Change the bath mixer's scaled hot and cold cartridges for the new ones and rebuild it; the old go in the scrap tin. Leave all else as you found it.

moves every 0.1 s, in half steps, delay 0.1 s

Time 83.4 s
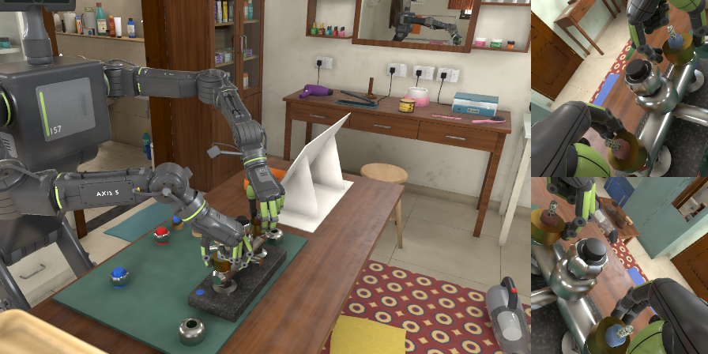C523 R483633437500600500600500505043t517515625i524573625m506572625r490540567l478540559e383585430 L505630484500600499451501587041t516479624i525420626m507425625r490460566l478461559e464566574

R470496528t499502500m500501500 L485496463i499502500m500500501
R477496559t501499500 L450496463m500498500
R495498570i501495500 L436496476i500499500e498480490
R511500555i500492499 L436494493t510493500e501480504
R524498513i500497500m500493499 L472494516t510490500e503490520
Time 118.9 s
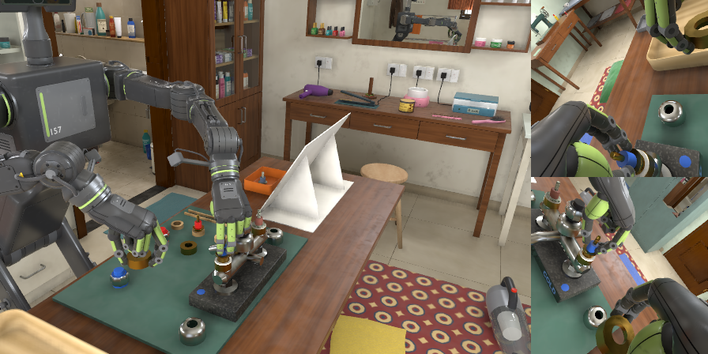C523 R445615417500600500600500505037t514521624i524573626m507572625r490543556l478542551e346578410 L484622444500600497474502596013t514467624i524439625m506440625r490457556l478458551e450569539

L497516503
hold
Lt501493498i499505498m500504498
hold
Lm500505498
Lt501490497i499506498
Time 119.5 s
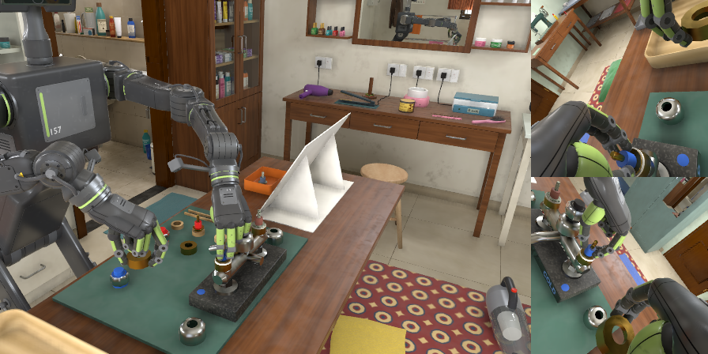C523 R445615417500600500600500505037t514521624i524573626m507572625r490543556l478542551e346578410 L483625443500600498474502596013t515468624i524440625m506440625r490457556l478458551e450570538

Lt501495499i499503499m500503499
L499496504t500500501i500499500m500499500
Lt500502500i500498500m500498500
Lt500504500i500496500m500496500
L498480505t500511499i500490500m500488500r500501502l500501501
L498452505t500518500i500481500m500481500r501503503l501503503
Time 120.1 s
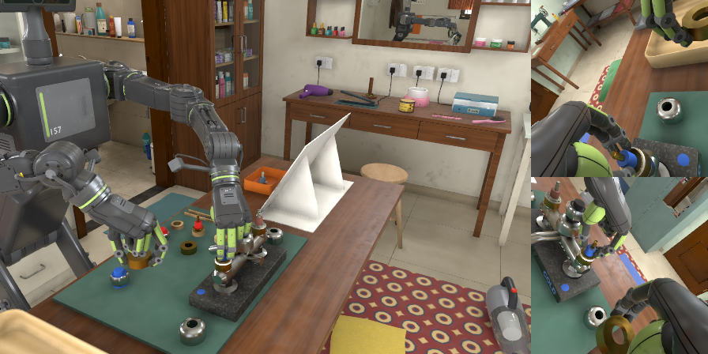C523 R445615417500600500600500505037t514521624i524573626m507572625r490543556l478542551e346578410 L484625443500600498473502596017t515470624i524437625m506438625r490457556l478458551e449570538

Re503502501 L502430512500498500500t500515500i500485500r500502506l500501504e504458505
L508420527502496499500t500509500m500491500r500501504l500501503e512452517
L520436550502492499500r500500503l500501506e524456542
L534470577501486502500r500500502
L545492596501482502500r500500502
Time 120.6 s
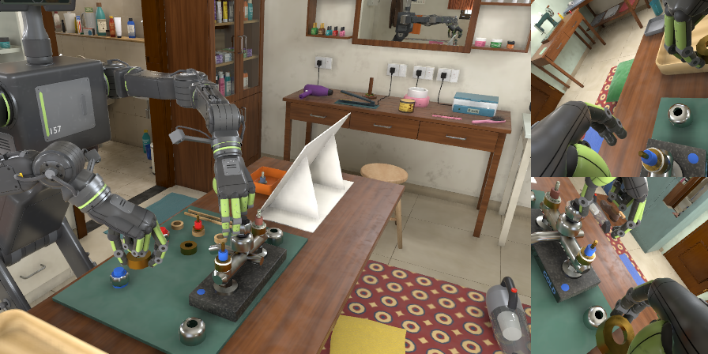C523 R444615417500600500600500505037t514521624i524573626m507572625r490543556l478542551e346578410 L486609449501600498470502595052t515486624i524420625m506420625r490460561l478460555e454560545

L549498599502482499500r500500502
L546500598503482501500r500500502l501500501
L542500593503480501500r500500502e518490572
L534512577502484499500r500500502e512496557
L522532549500492500500e508514533
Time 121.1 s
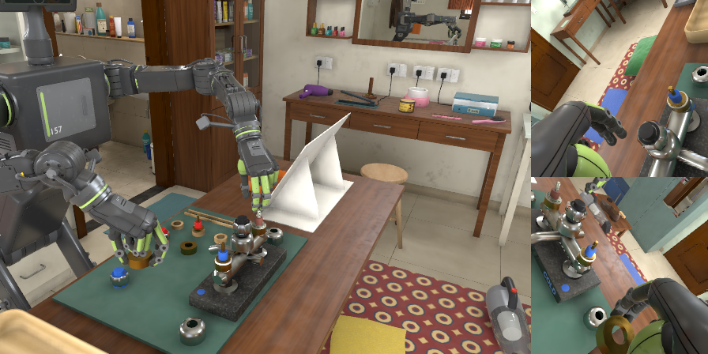C523 R445615417500600500600500505037t514521624i524573626m507572625r490543556l478542551e346578410 L499609475500600499454501589052t515487624i524420625m506420625r490460564l479461560e462556569

L512538528e505522513
L504520511e502512499
hold
hold
hold
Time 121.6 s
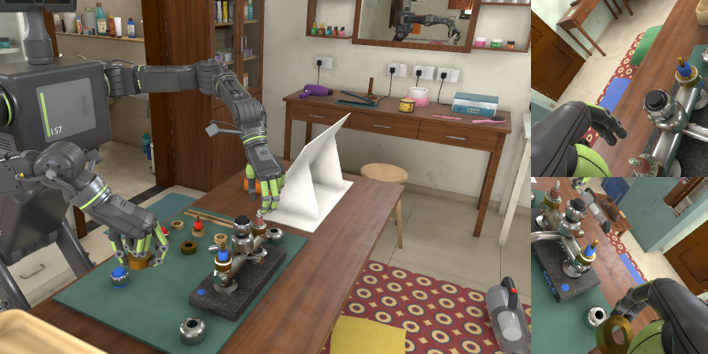C523 R445615417500600500600500505037t514521624i524573626m507572625r490543556l478542551e346578410 L502615481500600500450500587052t515487624i524420625m506420625r490460566l479461560e463558574

hold
hold
L498498501
hold
hold
hold
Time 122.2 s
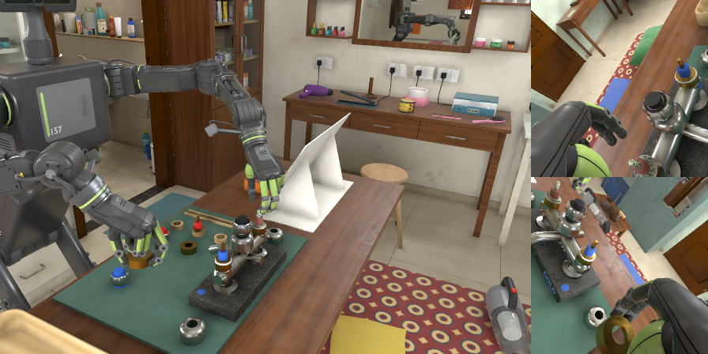C523 R445615417500600500600500505037t514521624i524573626m507572625r490543556l478542551e346578410 L502615481500600500451500587052t515487624i524420625m506420625r490460566l479461560e463558574

L499520504t500488500i500512500m500512500
L499542504
L499548503t500488500i500512500m500512500
L499540503t500490500i500511500m500511500
L497524503t500491500i500504500m500505500
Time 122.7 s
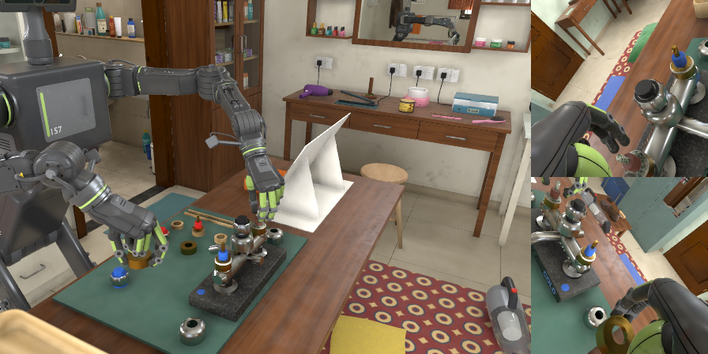C523 R445615417500600500600500505037t514521624i524573626m507572625r490543556l478542551e346578410 L502624481500600500451500587028t515475624i524432625m506432625r490460566l479461560e464562573

Lt500497500i500505500m500505500
L499498503t500497500i499503500m500503500
Lt501498499i499502500m500502499
L499498503t502485496i499507498m500507497r500500498l500499498
Lt503474490i498512495m500512494r500500497l501500497
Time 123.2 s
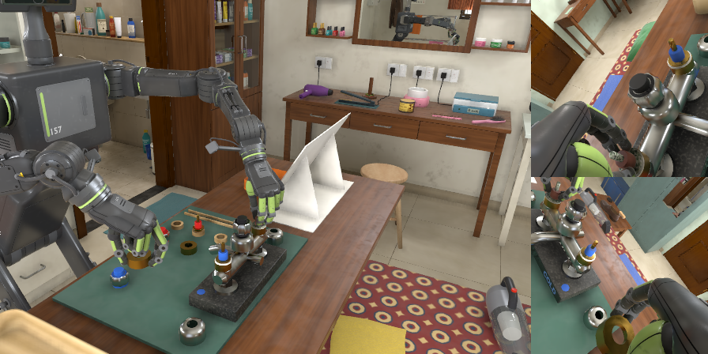C523 R444615417500600500600500505037t514521624i524573626m507572625r490543556l478542551e346578410 L502626481500600500451500587015t515469624i523438625m506439625r490460566l479461560e464564573

L499492503t502480493i499510496m500510496
L499466503i498510497r500500497l501500497
L498440507t501483494i498509497m499508497r500500497
L490438531500496500500l500500497e502462529
L483452559500492500500r500500497l500500498e502462559
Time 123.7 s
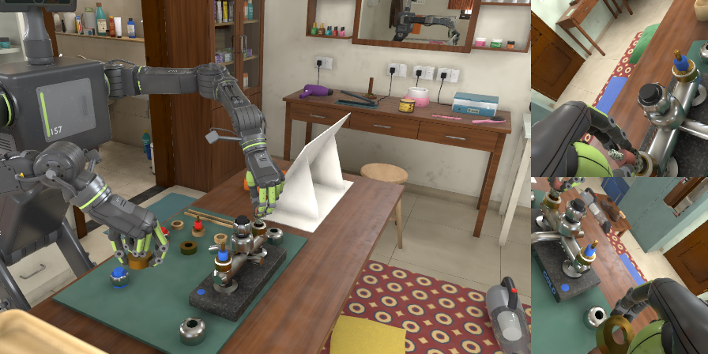C523 R445615417500600500600500505037t514521624i524573626m507572625r490543556l478542551e346578410 L502618482500600500450501587012t515466624i524439625m506440625r490460561l479461555e464561574

L477478585500490500500i499510497m500509496l500500498e501472578
L474504599501490502500t501484495m500508497r500499497l500499498
L473512603501490502500
L473512601500488500500t501486495i498508497m500507497l500499498
L473514601500488500500t501488496i498506498m500506497r499499499l500499499
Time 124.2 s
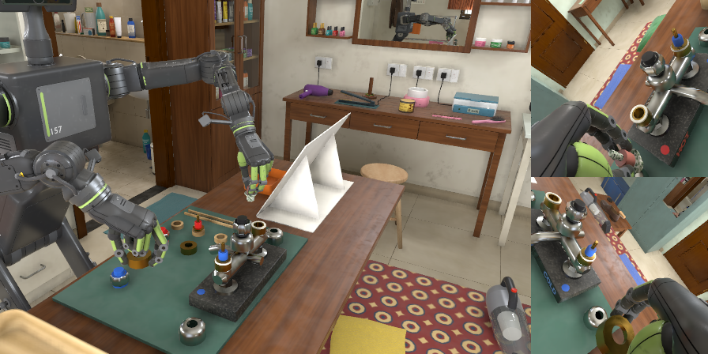C523 R445615417500600500600500505037t514521624i524573626m507572625r490543556l478542551e346578410 L496616506500600499442501582011t515467624i524440625m506441625r490459557l479460552e463555597

L472514599501490502500t501490497m500505498l500499499
L472512599503490501500i499505498r499499499l500499499
L473512601502488499500r500498499e461506582
L475514602500488500500
L481512600501490502500
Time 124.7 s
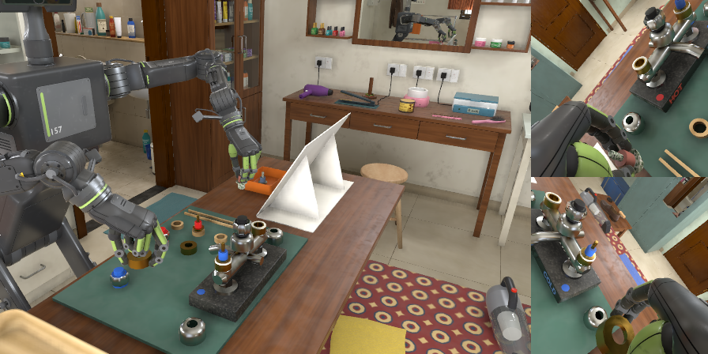C523 R445615417500600500600500505037t514521624i524573626m507572625r490543556l478542551e346579410 L488620533501600500433501575012t515467624i524440625m506440625r490458556l478458551e454557622

L491512599501490502500t501488496i499506498
L502514599500488500500t501487496i499507498m500506497
L513514602500488500500
L522512596501488502500t501486496m500507497
L532512595503488501500
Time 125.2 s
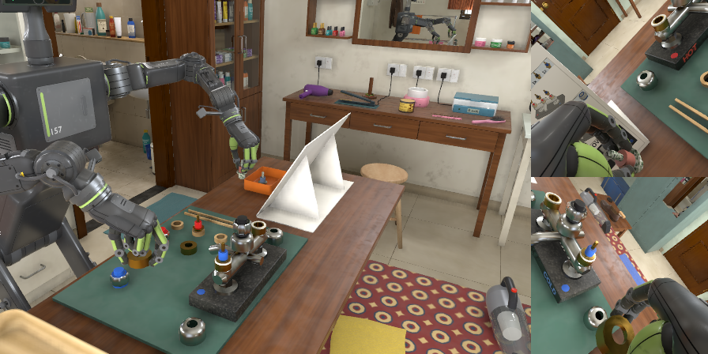C523 R445615417500600500600500505037t514521624i524573626m507572625r490543556l478542551e346579410 L489624561500600499426501567012t515467624i524440625m506440625r490457556l478458551e438563644

L538512593502490499500
L541512591500490500500t501487496m500506497
L541512591500488500500t501488496
L542512593502488499500t501489497i499506498m500506498
L541512591502488499500
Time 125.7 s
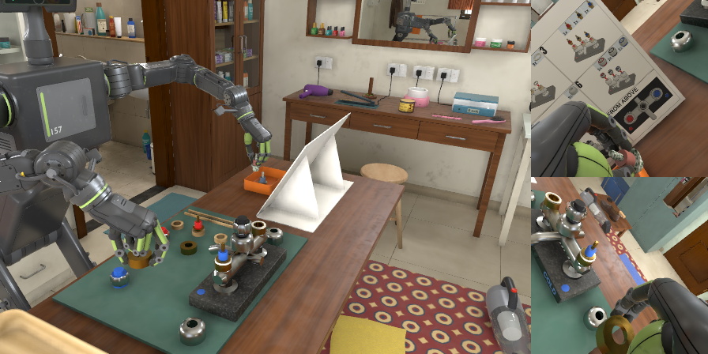C523 R445615417500600500600500505037t514521624i524573626m507572625r490543556l478542551e346579410 L500628587500600500419500558012t515467624i524440625m506440625r490457556l478458551e426567652

L541512591500488500500
L543510589500490500500t501490497m499505498
Ri499487497 L535508574500492500500i499505499
L527506558499492498500t501491497i499504499
L514502533m500504498
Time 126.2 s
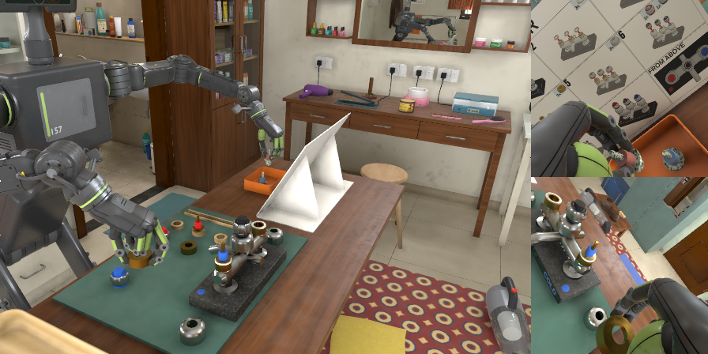C523 R445615418500600500600500505036t514521624i524573626m507572625r490543556l478542551e346579410 L511632610499600500414500550012t515467624i524440625m506440625r490457556l478458551e424567654

L502498510502498499500t500492498
hold
Lt500490497i499505498m500505498
hold
Lt501489497i499506498m500506498
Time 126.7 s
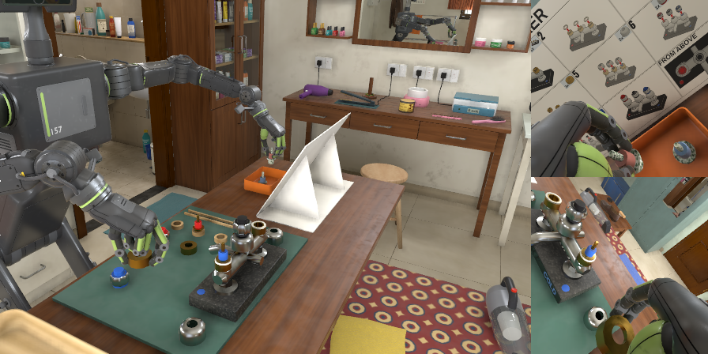C523 R445615417500600500600500505036t514521624i525573626m507572625r490543556l478542551e346579410 L512632613500600500413500549012t515467624i524440625m506440625r490457556l478458551e424567654

L497498497
Rt503525493m499489496 L496498495t501488496
Lt501488497
Lt501489497
L497496499t501490497
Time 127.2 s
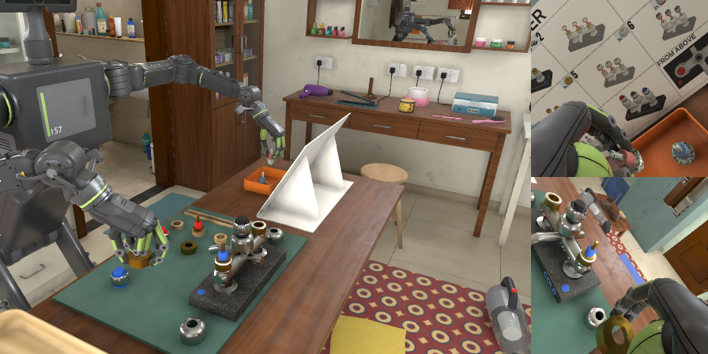C523 R445615418500600500600500505036t514521624i525573626m506572625r490543556l478542551e346579410 L512633613500600500413500549012t515467624i524440625m506440625r490457556l478458551e424567654

Rt504526492i498487497m500488496 Lt501491498i499505499m500505498
L497504499t501492498i499504499
L496526499t501493498m500504498
L494546500500498500500t500494498i499503499
Rt502527492i498486497 L493558498500496500500t500495499m500503499r500500501l500500501
